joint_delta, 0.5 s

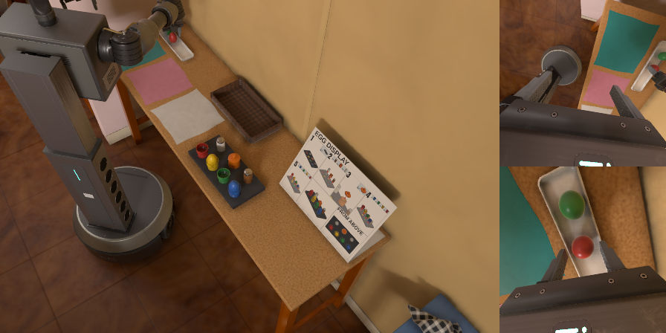R joints 80 10 -106 43 -58 6 90, 692 -168 48, 17 12 -98, 61 -80 0, 61. L joints 137 13 -118 125 -51 28 -114, 401 106 350, 0 0 -100, 72 -70 0, 110. Torso joints 814. Camera -1042 -934 1486, 57 11 -82, 21 -98 1

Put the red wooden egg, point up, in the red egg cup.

R494496498489506501495500
